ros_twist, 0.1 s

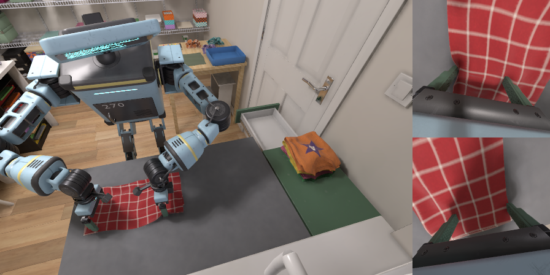R 526 -135 780, 10 0 -99, 99 -12 10, 110. L 529 125 778, 7 -1 -100, -100 4 -7, 102. Base. Camera 917 217 1553, -67 15 -73, 22 98 0

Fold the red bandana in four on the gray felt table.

right_twist: {linear: {x: 0.000, y: 0.000, z: 0.000}, angular: {x: 0.00, y: 0.00, z: 0.00}}
right_gripper: {position: 0.110}
left_twist: {linear: {x: -0.016, y: -0.005, z: -0.003}, angular: {x: 0.00, y: 0.00, z: 0.00}}
left_gripper: {position: 0.096}
cmd_vel: {linear: {x: 0.000, y: 0.000}, angular: {z: 0.00}}
